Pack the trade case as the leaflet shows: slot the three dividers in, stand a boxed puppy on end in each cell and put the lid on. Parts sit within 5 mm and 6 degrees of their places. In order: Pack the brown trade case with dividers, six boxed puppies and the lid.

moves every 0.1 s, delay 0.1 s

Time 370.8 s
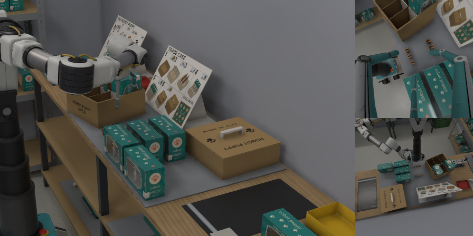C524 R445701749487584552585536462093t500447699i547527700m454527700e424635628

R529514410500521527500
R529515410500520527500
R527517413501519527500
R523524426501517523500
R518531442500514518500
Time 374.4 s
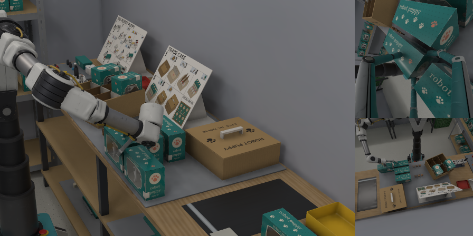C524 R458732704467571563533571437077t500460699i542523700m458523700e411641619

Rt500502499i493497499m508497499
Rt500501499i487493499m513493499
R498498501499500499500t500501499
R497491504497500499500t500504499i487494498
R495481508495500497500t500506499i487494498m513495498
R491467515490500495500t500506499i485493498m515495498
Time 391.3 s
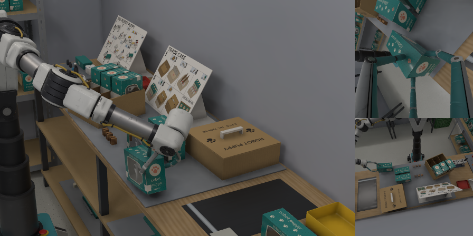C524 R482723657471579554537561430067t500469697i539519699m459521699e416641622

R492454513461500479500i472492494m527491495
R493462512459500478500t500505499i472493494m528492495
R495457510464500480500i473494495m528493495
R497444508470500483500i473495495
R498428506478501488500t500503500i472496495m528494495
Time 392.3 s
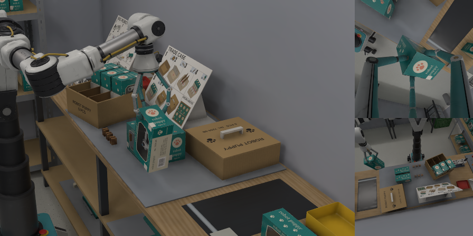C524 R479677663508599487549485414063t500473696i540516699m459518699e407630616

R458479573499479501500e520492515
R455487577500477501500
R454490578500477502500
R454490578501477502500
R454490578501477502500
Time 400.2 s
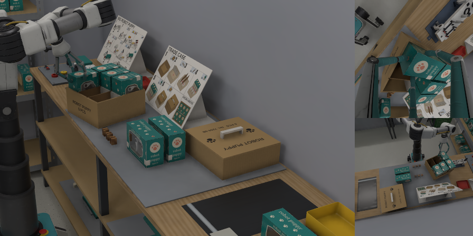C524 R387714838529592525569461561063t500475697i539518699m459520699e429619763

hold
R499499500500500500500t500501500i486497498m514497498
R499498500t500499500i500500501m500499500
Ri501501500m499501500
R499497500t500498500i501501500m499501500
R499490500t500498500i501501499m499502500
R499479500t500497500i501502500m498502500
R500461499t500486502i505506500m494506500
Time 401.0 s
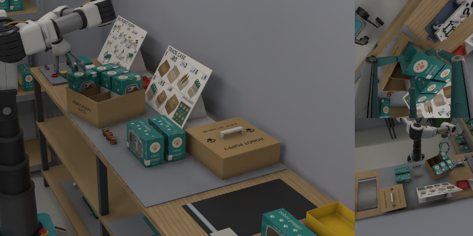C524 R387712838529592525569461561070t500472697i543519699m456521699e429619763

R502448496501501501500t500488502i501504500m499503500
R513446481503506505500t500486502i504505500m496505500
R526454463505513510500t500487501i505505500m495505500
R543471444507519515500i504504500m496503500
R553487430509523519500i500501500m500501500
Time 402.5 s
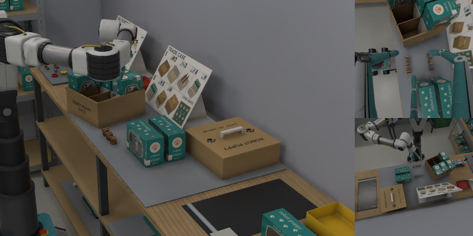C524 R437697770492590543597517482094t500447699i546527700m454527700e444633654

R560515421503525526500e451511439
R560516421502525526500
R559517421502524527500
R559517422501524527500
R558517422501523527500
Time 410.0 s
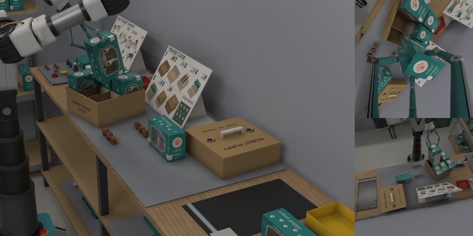C524 R414663802541581542563441550062t500475696i540517699m459518699e446594709

hold
hold
Ri474495495
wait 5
R499499501498500502500t500503499
R500498501495500506500
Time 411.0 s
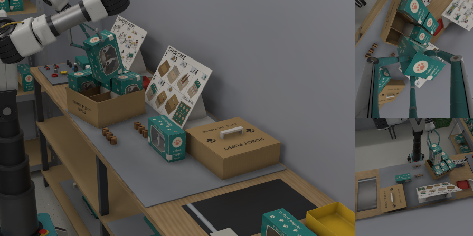C524 R413663803541580543563441551062t500475696i540517699m459518699e446594710

R501497502493500509500
R501498502492499511500t500503500i474496495m526495496
R501507502493499510500
R500518503494499507500
R500530503496500504500
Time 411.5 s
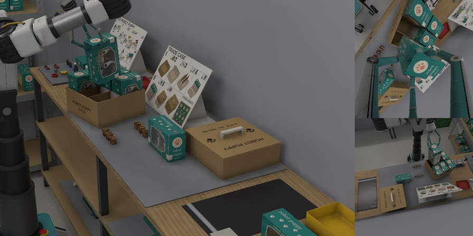C524 R413664803531588536568453556062t500475696i540517699m459519699e447597709

R500538504
R500536503
R499529502
R499518501m527495495e503508499
Ri474495495
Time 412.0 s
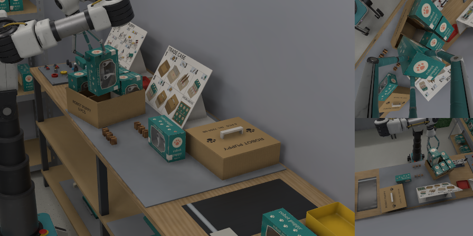C524 R414677803528590533570457557062t500475696i540518699m459519699e450605712

hold
Rt500502500
hold
hold
R498502501
R497506501
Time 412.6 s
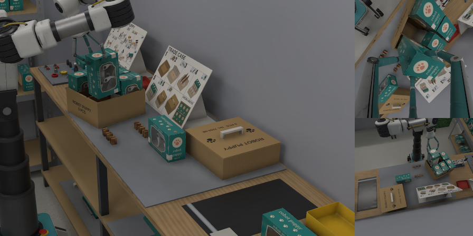C524 R414680803528590533570457557063t500475697i540517699m459519699e450606712

R497509501
R498510501
R499508499
R499506498
R497504496
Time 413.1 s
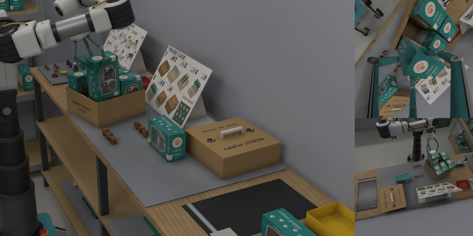C524 R414684803528590533570457557063t500475697i540517699m459519699e450607713

R495503496
R495503498
R497504501499500500500
R499505506497500500500
R500505509496500501500i473495495
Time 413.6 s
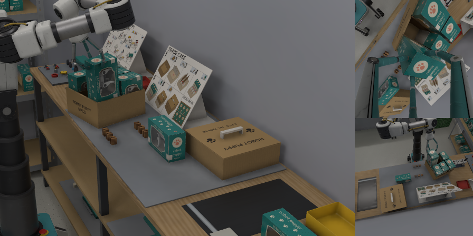C524 R413686802528590533570458557063t500475697i540517699m459519699e450608713

R500503508496500500500
R499501505498500500500
R499499502m528495495
hold
hold
R500504506497500500500m527495495
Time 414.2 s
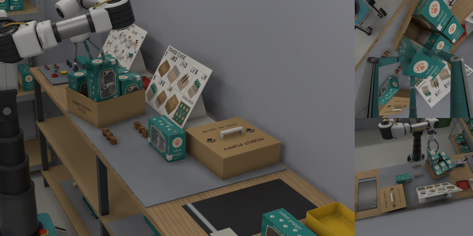C524 R414687804527592529570460559063t500475697i540517699m459519699e450609716

R500511511494500501500
R500524511494500501500t500502500
R500534507
R499542503
R499544500m528495495
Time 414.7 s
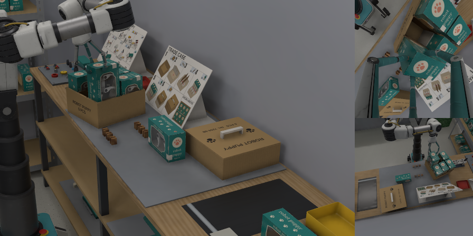C524 R414694807526594524571465561063t500475697i540517699m459519699e450612722

R498543500
R498539500i473496495m527495495
R498530500
R498522500
hold
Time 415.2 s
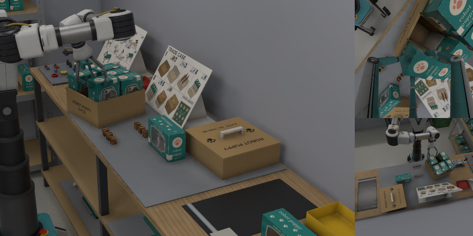C524 R414710807526594524571465561063t500475697i540518699m459519699e451622724

R498505500
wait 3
Rt500501499i486498498m514497498
R499498501t500499500i500500501m500500501
Ri501501500m499501500
R499497501t500498501i501501500m499501500
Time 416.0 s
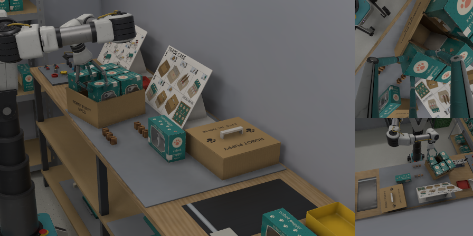C524 R414713807526594524571465561064t500474696i541518700m458519700e451624725

R499490501t500498500i501501499m499501499
R499479500t500497500i501501500m499501500
R499462500t500486501i505506500m494506500
R502449497500502501500t500488502i500504500m499503500
R515446486503508506500t500486502i503506500m496505500
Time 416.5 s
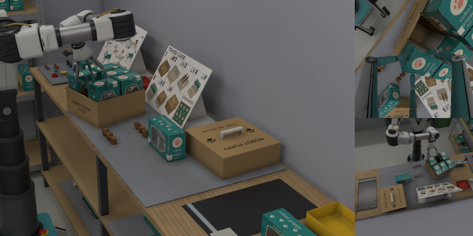C524 R414708807526593524571465561075t500467697i544521700m455522700e451621724

R530454471505515512500t500486501i507506500m493506500e510489428
R549472453509523518500t500488500i507505500m494506500e510508397
R561488440511529523500t500493500i503502500m498503500
R568500434512533525500i498500500m502500500
R570506431512535527500i497499500m503498500
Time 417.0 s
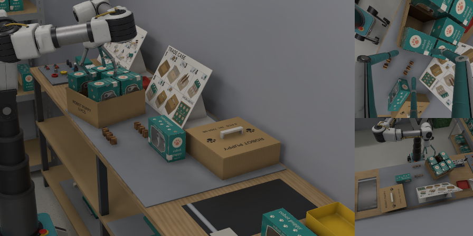C524 R426693795516595527587474542102t500446699i551529700m448530700e453618696

R571509432511535527500i497499500m504498500
R570511432510535527500m503498500e464531406
R570513433509534528500e463525423
R571514433508534529500
R571515432506533530500
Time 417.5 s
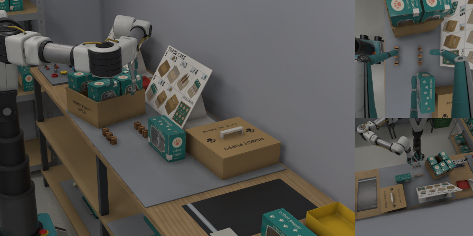C524 R454696769495592538600508494097t500445699i548528700m452528700e443632654

R571517432505533530500
R570518432504532531500
R569520432503531531500e496515496
R569521433502530532500
R566524435502529531500
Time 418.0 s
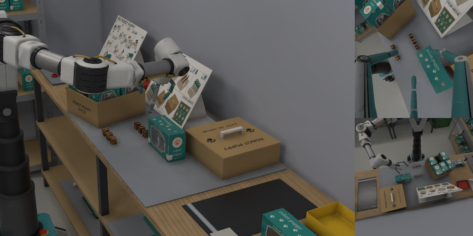C524 R481703742477583551575549455097t500445699i548528700m452527700e435639642

R556530445501525526500
R543536457501519521500
R526535473500512513500
R513530486
R504519495499503502500
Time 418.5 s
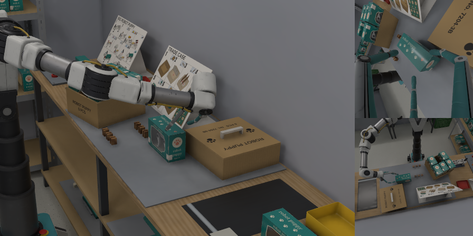C524 R503714722467571562536570439097t500445699i548528700m452527700e441648652

R499509499
hold
hold
hold
hold
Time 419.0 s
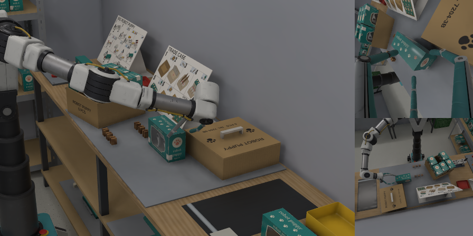C524 R504720720467571562533571437097t500445699i548528700m452527700e441651654

hold
hold
R498498501
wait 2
R496505504
R494513508
R492522512
R491527515
R491527514
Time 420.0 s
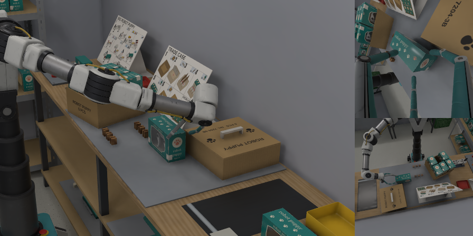C524 R503723722467571562533571437097t500445699i548528700m452527700e441652654

R492523512
R494515508
hold
hold
hold
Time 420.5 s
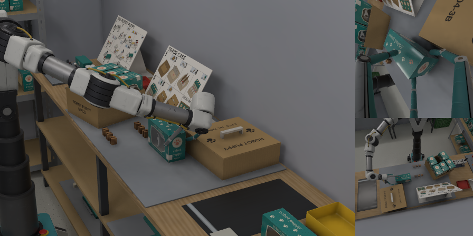C524 R501732726467571562533571437097t500445699i548528700m452527700e441656656

hold
R498499500t500503500i498499500m502499500
R498500500t500509500i493496500m507496500
Rt500512500i490494500m510494500
Rt500512500i490494500m510494500
Rt500512500i500501500m499501500
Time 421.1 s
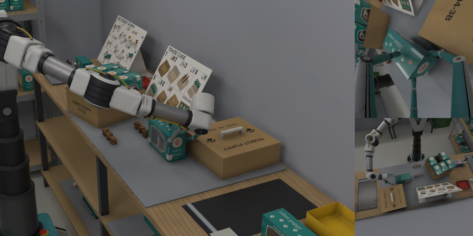C524 R501732726467571562533571437083t500454699i542524700m457524700e441657656

Rt500506500i499500500m501500500
Rt500502499i491496499m509496499
R498497500t500507498i481489497m520489497
R499491500498500499500t500514497i473485495m527485495
R498480500495500497500t500514497i474488495m526487495
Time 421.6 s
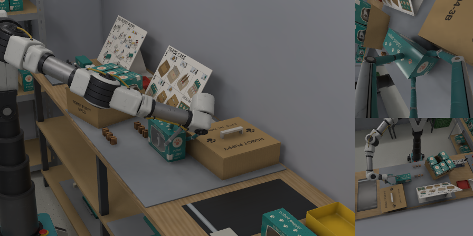C524 R501732726467571562533571437072t500464699i541521700m459522700e441657656

R498464501489500494500m526490495e499469486
R497451502483500491500t500511498i474490495
R496444506474500487500i473490495m527490495
R493445510466500483500t500507499
R492454513460500479500i472491494m528491494
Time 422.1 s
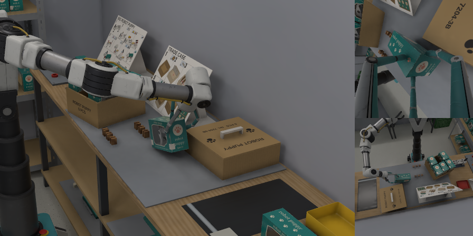C524 R501718726475585546540553425067t500470697i540519700m460520699e441645651

R492462513459500478500t500505499i471492494
R495456511464500480500i472494495m528492495
R497442507471500484500i473495495m526494495
R498424505478500488500i472495494m527495495e506455523
R494415505483499491500t500504499i476490495m524490495e503455521
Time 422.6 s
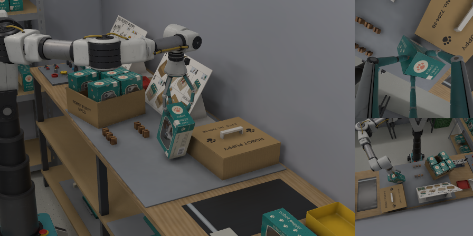C524 R501701727500600500547500412063t500475697i540519700m460520699e444626657

R484415514487494492500e501457520
R471424525489488492500e499460519
R454444540492479492500i476493496m524493496
R440462551494473492500
R432477557495468493500i475494496
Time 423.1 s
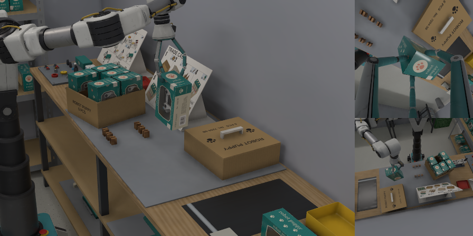C524 R493672735514598486558480421063t500474696i540517699m459518699e445608664

R429483559496466493500
R428486560496466494500e504483530
R428487559497466493500e503481534
R428489559497466493500e502479539
R428490559498465493500e501480542
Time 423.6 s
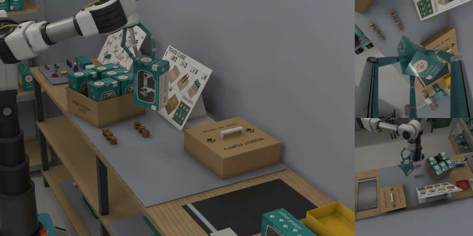C524 R466666758530595490584469456063t500474696i540517699m459518699e446601676

R428491559499465493500e500482545
R428493558500465493500m525494496e498483547
R429494558501466493500i475495496e497485549
R429495557501466493500e494484551
R429497557502466493500
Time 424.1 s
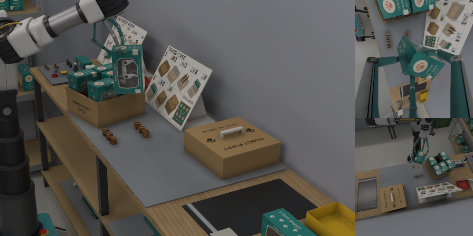C524 R439663783541591506591459499063t500474696i540517699m459518699e446592696

R430498557503465493500
R431499556503466493500
R434499554503467494500
R441500548503470494500
R450500541503475495500
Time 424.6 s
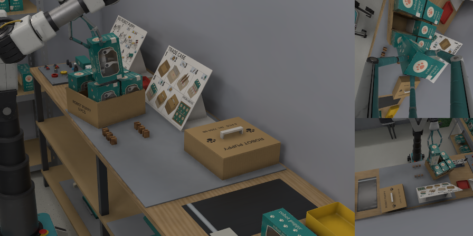C524 R412662806541587528578451538063t500475696i540517699m459518699e441587719

R462499531503481496500
R473499522502486497500
R484499513m525495496
hold
R496498502
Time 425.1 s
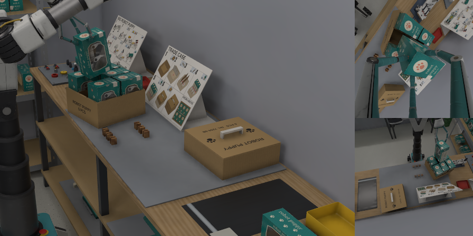C524 R400662818537584539565446553063t500475696i540517699m459518699e437587730

R497498501501499500500
Re500498497
hold
R499499500
hold
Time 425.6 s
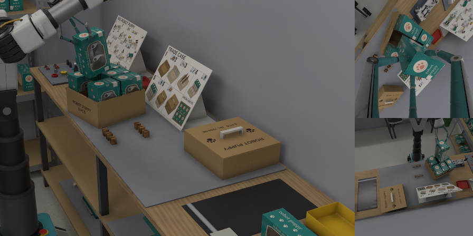C524 R399662818537584540565446554063t500475696i540517699m460518699e437587730

R499499500499500501500
R500499501496500504500m526495496
R501504501494500506500i474495496
R502514502494500507500i474495495
R502526502496500505500
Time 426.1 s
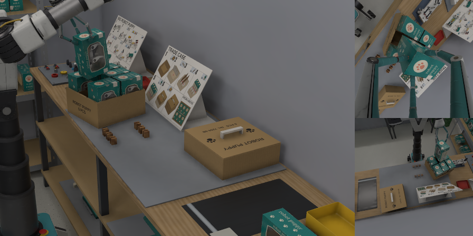C524 R399663818533587537567451556063t500475696i540518699m460519699e438588730

R501538503498500503500
R500541502
R499538502
R499530502i473495495
R499523501i473496495
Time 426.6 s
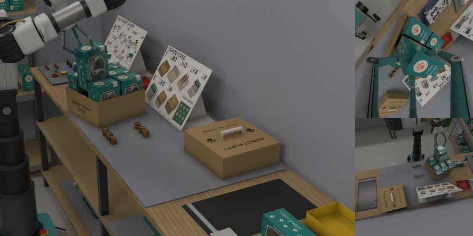C524 R400678819529589534569456557063t500475696i540518699m460519699e441596733

R499516500
R499511499t500502500
R498507498i474494495
R496504496
R495503497i474495495
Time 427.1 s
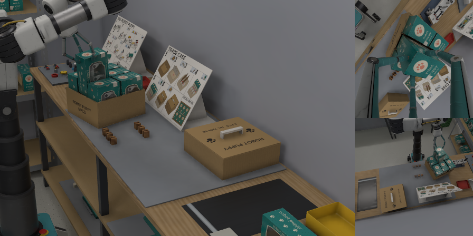C524 R400684818529589534569455557063t500475696i540518699m459519699e442600734

R496503499499500500500
R498504503498500500500
R500505508496500501500
R500504509496500501500
R499502507
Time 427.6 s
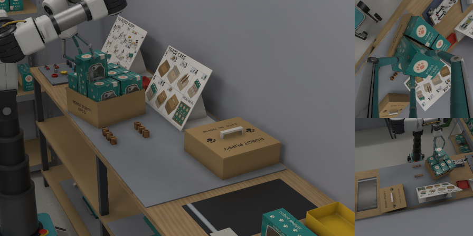C524 R400686819529590532569457558063t500475696i540518699m459519699e442601736

hold
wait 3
Rm527495495
R499499501
R499500501500500499500
hold
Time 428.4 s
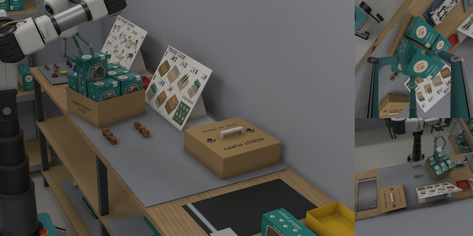C524 R400687820528591530569459559063t500475696i540518699m459519699e441602737

hold
hold
R500504505497500500500
R500510509495500501500
R500522510494500501500
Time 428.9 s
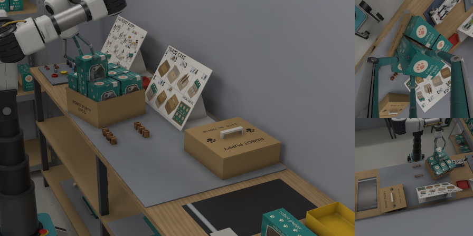C524 R400687820528591529569460560063t500475696i540518699m459519699e441602738

R499531507i473494495
R499538503
R499541500
R498539500
R498535500
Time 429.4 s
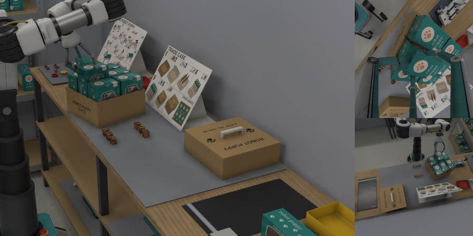C524 R401701822528593524570463562063t500475696i540518699m459519699e440609743

R498527500
R498519500
hold
R498505500i473495495
hold
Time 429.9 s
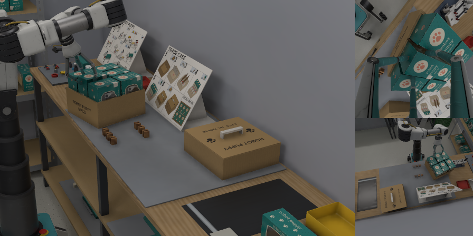C524 R400710822528593525570463561063t500475696i540518699m460520699e441615746

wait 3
Rt500501500i486497498m513497498
R499499501t500499500i500500501m501500500
Ri501500500m499500500
Rt500498500i501501500m499501500
Rt500498500i502501500m498501500
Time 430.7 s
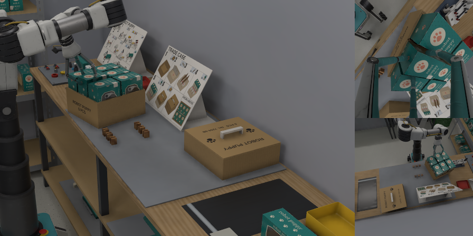C524 R400710822528593525570463561065t500474696i541519700m459521699e441615746

R499499501t500497500i503502500m497502500
R499493501t500485502i508507500m492506500
R499485501t500481502i510510499m489509500
R499472501t500484502i510510499m488509500
R499461500i505506500m495505500e499475490
R499454500i497499500m503499500e498473489
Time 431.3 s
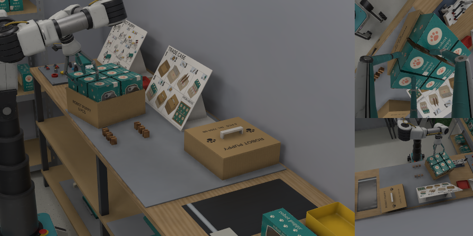C524 R401707822528593525570463561096t500454699i550528699m449529699e441613745

R499453500t500499500i494496500m506496500
R498460500i494496500m506496500
R498470500i495497500m505497500
R498482501m504498500
hold
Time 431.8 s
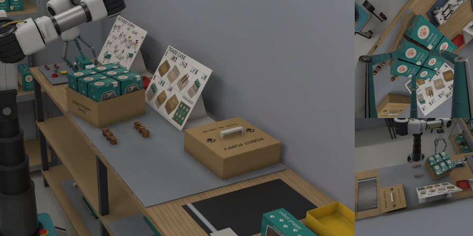C524 R401690822528593525570463561089t500451699i545526699m454526699e440603741

R499496501
hold
hold
hold
B499498503
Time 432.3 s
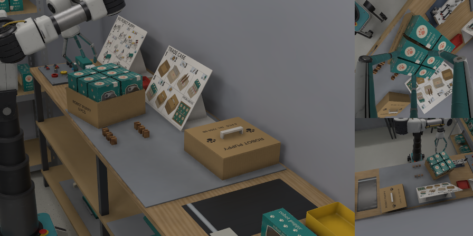C524 R401688822528593525570463561086t500451699i543525699m457525699e440602741

B497492514
B495483528
B493474543
B491467555
B489461566
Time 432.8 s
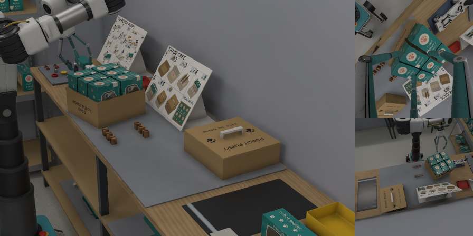C524 R393689821525593527564463568086t500451699i543525699m457525699e440602742

B488458572
B488456576
B488456575
B488458572
B490463565
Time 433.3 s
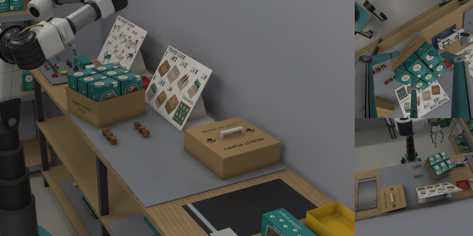C524 R377688811517593533544463582086t500451699i543525699m457525699e442602747

B491469555
B493476542
B495484528
B498492513
hold
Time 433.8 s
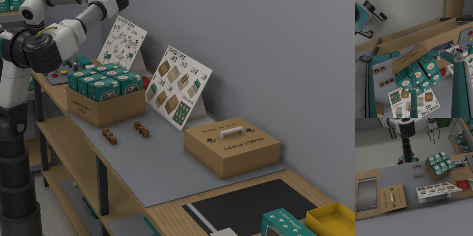C524 R368688803512593535530463588086t500451699i543525699m457525699e441602753

hold
hold
hold
hold
R508499495500503501500t500502500i498499500m502499500
